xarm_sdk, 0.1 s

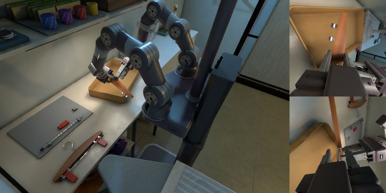R 442 -41 993, 18 68 -71, 3 72 69, 44. L 493 1 979, 16 -66 -74, -14 -75 64, 40. Base. Camera -137 708 1678, 33 -66 -67, -85 -51 8
right.set_servo_cartesian([442.2, -40.9, 993.3, 135.6, 6.4, 171.5])
right.set_gripper_position(397)
left.set_servo_cartesian([493.1, 0.7, 978.6, 139.0, -12.4, -0.1])
left.set_gripper_position(360)
base.move(0.0, 0.0, 0.0)

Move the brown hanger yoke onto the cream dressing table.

right.set_servo_cartesian([441.0, -45.1, 997.5, 135.8, 6.5, 171.3])
left.set_servo_cartesian([493.0, 0.7, 979.0, 138.9, -12.3, -0.1])
left.set_gripper_position(279)
